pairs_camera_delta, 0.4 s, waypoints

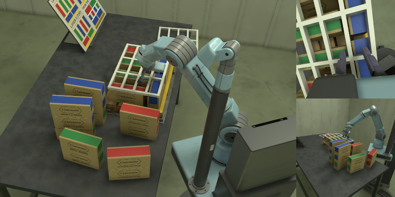R 8 -140 1791, 8 28 96, 98 17 -13, 38. Base. Camera 2072, 3 -70 -71

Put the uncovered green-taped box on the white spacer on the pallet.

position x=+0 y=-7 z=-7 | base forward=+0 left=+0 turn_left=+0.0
